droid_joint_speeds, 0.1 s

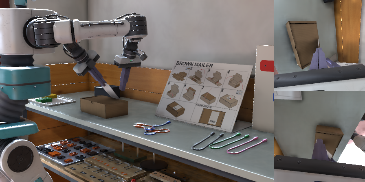R joints 95 35 -101 88 -74 66 -38, 522 -92 137, 4 34 -94, -100 5 -2, 0. L joints 103 8 -111 117 -128 83 25, 468 -12 155, 67 -2 -74, 74 -3 67, 0. Torso joints 353. Base. Camera -577 -1350 393, 68 72 -16, 72 -69 0

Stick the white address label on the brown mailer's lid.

[-0.14, -0.36, -0.02, -0.25, -0.08, -0.12, 0.11, 1.00, -0.22, -0.12, -0.20, 0.07, -0.27, 0.07, 0.28, 1.00, 0.000, 0.000, 0.000, 0.00]
